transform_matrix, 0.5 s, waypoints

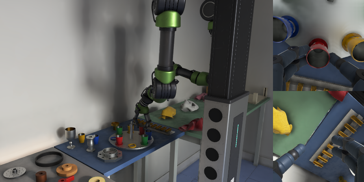R 413 -278 1003, 0 0 -100, -65 76 0, 47, tips 0 -33 146, 12 31 147, -12 31 147. L 407 -15 863, -3 1 -100, 99 15 -3, 31, tips 0 25 145, 12 -23 146, -12 -23 147. Base. Camera -530 1118 1410, 64 -74 -21, -75 -66 1
right matrix: -0.762 -0.647 -0.002 0.413 -0.647 0.762 -0.002 -0.278 0.002 0.000 -1.000 1.003; gripper: 0.047; thumb: 0.000 -0.033 0.146; index: 0.012 0.031 0.147; middle: -0.012 0.031 0.147
left matrix: -0.147 0.989 -0.027 0.407 0.989 0.148 0.012 -0.015 0.016 -0.025 -1.000 0.863; gripper: 0.031; thumb: 0.000 0.025 0.145; index: 0.012 -0.023 0.146; middle: -0.012 -0.023 0.147
base: 0.000 0.000 0.000

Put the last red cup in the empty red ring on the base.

right matrix: -0.762 -0.647 -0.002 0.413 -0.647 0.762 -0.002 -0.278 0.003 -0.001 -1.000 1.003; index: 0.012 0.032 0.147
left matrix: -0.148 0.989 -0.027 0.407 0.989 0.148 0.011 -0.015 0.015 -0.025 -1.000 0.859; thumb: 0.000 0.026 0.145; index: 0.012 -0.024 0.146; middle: -0.012 -0.024 0.147
